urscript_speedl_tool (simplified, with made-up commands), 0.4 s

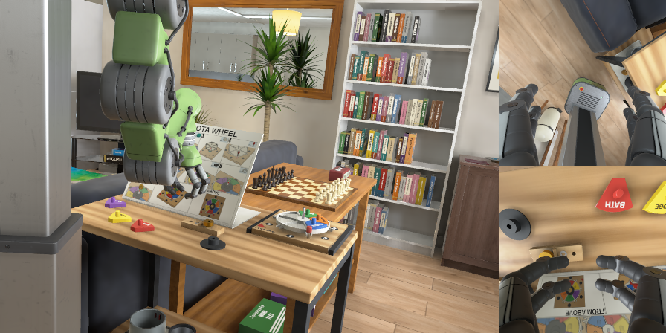R -153 333 1124, 5 100 7, -86 1 51, 35, tips 18 -25 131, 18 25 131, -18 25 131, -18 -25 131. L -628 231 1029, -1 100 0, 89 0 45, 126, tips 18 74 147, 18 -74 147, -18 -74 147, -18 74 147. Base. Camera 422, 2 20 98, 100 -9 0

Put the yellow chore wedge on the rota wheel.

right: speedl(in_tool([0.118, 0.238, 0.002, -0.01, 0.09, 0.03]), a=5)
right: rq_move(185)
right: set_thumb([0.000, 0.000, 0.000])
right: set_index([0.000, 0.000, 0.000])
right: set_middle([0.000, 0.000, 0.000])
right: set_ring([0.000, 0.000, 0.000])
left: speedl(in_tool([0.001, -0.001, 0.000, 0.00, 0.00, 0.00]), a=5)
left: rq_move(0)
left: set_thumb([0.000, 0.000, 0.000])
left: set_index([0.000, 0.000, 0.000])
left: set_middle([0.000, 0.000, 0.000])
left: set_ring([0.000, 0.000, 0.000])
set_base([0.000, 0.000, 0.000])
